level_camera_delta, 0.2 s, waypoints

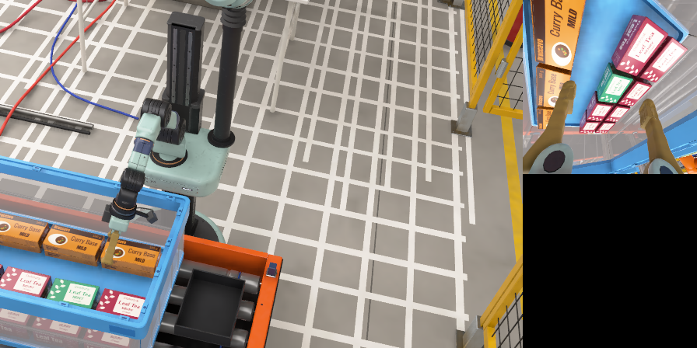R -234 1468 1109, -25 94 -25, 2 -26 -97, 100. Camera 1797, 8 71 69, 99 -12 0

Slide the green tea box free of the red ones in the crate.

R472525482496519504500
